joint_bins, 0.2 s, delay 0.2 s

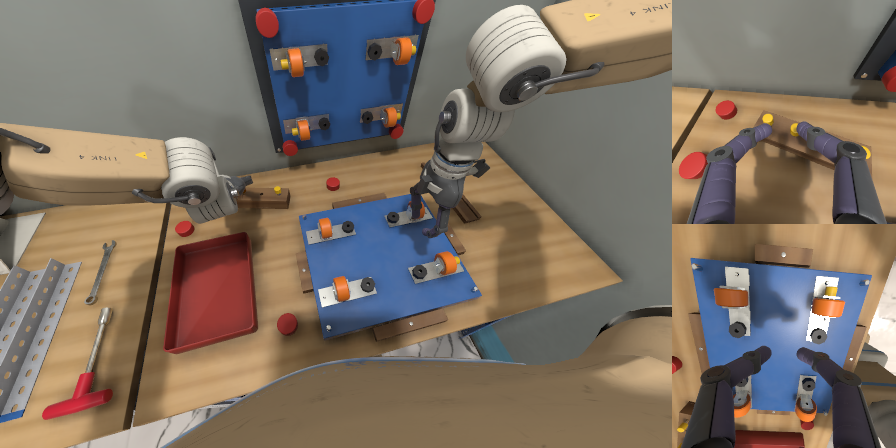R joints 116 39 -115 122 -72 12 -12, 339 -268 139, 0 0 -100, -100 -4 0, 29, tips 0 -23 146, 0 23 147. L joints 98 3 -126 84 -53 -43 -91, 589 136 105, 79 8 -60, 13 -99 3, 28, tips 0 23 146, 0 -22 146. Torso joints 513. Base. Camera 92 -19 552, 56 -14 -81, -25 -97 0

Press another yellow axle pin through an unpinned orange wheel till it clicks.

128 127 128 127 128 128 128 58 128 128 128 128 128 128 124 125 125 120 134 129 124 58 128 128 128 128 128 128 128 128 128 128
